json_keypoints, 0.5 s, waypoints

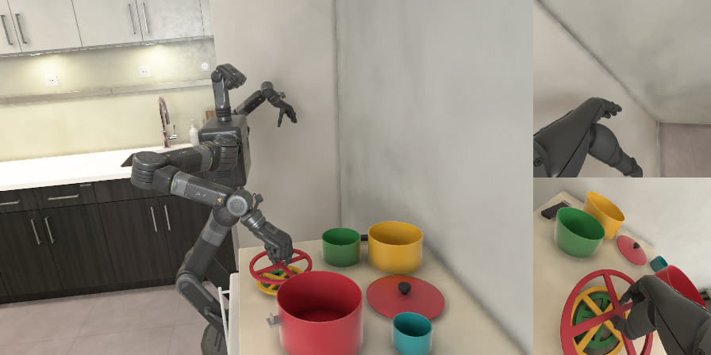R 197 -572 79, 0 0 -100, 95 -30 0, 8, tips 15 30 124, 16 63 125, 6 44 64, -10 41 57, -22 41 52. L 244 549 272, 1 0 -100, -77 -64 0, 96, tips 15 12 123, 21 -106 124, 4 -106 125, -13 -107 122, -28 -104 102. Base. Camera 250 -1626 721, -6 94 -33, 100 4 -9
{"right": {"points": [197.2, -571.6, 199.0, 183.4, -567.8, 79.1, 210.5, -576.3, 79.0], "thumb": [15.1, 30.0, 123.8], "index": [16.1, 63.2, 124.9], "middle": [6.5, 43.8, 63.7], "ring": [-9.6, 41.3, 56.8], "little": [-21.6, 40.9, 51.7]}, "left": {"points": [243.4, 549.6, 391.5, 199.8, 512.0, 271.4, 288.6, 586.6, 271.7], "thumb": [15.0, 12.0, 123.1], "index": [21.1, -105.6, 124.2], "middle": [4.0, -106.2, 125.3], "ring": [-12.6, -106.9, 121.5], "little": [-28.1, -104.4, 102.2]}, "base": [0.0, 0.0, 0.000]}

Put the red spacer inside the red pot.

{"right": {"points": [228.2, -645.1, 279.9, 218.8, -642.3, 159.9, 237.6, -649.1, 159.9], "thumb": [16.9, 48.0, 117.8], "index": [18.5, 45.2, 118.2], "middle": [6.5, 44.3, 63.3], "ring": [-10.6, 42.2, 56.0], "little": [-21.4, 41.3, 51.2]}, "left": {"points": [243.3, 549.8, 391.4, 199.7, 512.2, 271.2, 288.5, 586.8, 271.6]}, "base": [0.1, 0.0, 0.000]}
